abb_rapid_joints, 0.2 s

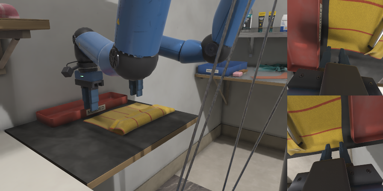R joints -9 13 90 0 -104 -81, 509 -146 56, -1 0 -100, 100 1 -1, 24. L joints -17 15 88 0 -103 -72, 506 83 57, -1 0 -100, -100 -1 1, 24. Torso joints 645. Base. Camera -124 518 293, 64 -72 -26, -75 -66 -2
T_ROB_R: MoveAbsJ [-9.1,13.1,90.1,0.1,-103.6,-81.4], vmax, fine, tool0;
T_ROB_R: g_MoveTo 24.2;
T_ROB_L: MoveAbsJ [-17.3,14.8,87.8,0.0,-102.9,-72.2], vmax, fine, tool0;
T_ROB_L: g_MoveTo 24.2;
Set_torso [644.7];
Set_base [0.0,0.0,0.0];

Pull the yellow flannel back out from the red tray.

T_ROB_R: MoveAbsJ [-8.5,14.3,89.0,-0.1,-103.4,-82.0], vmax, fine, tool0;
T_ROB_L: MoveAbsJ [-16.6,16.0,86.4,-0.2,-102.5,-72.8], vmax, fine, tool0;
Set_base [0.1,0.0,0.0];
